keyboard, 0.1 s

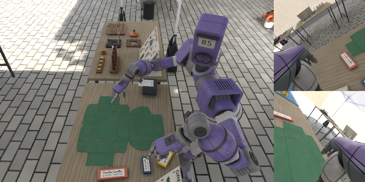R -112 972 990, -21 97 -13, -66 -23 -71, 72, tips 15 -12 123, 15 106 124, 7 44 75, -10 40 66. L 111 752 446, 0 100 0, 99 0 14, 72, tips 15 12 123, 15 -106 124, 6 -44 74, -10 -40 66. Base. Camera 1108, 1 67 74, 100 -1 0

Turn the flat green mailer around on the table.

R> d4 f2 w7 e1 l2 L> x1
